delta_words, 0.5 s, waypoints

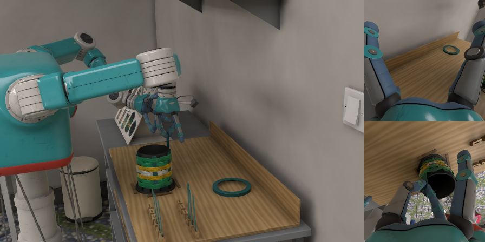R -67 491 1492, -4 100 -2, -82 -4 -58, 0, tips 0 -5 123, 79 0 120, 0 6 123, -79 0 120. L -81 480 1749, 89 14 -43, -22 -70 -68, 126, tips 0 94 109, 92 0 111, 0 -94 110, -95 0 109. Base. Camera 1492, -1 29 96, 100 4 0

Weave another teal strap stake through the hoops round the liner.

R down 28 tipaway 0t500506497i500500500m500492495r500500500 L right 0 ccw 1t500499500i502500499m500500500r501500500 B500500500
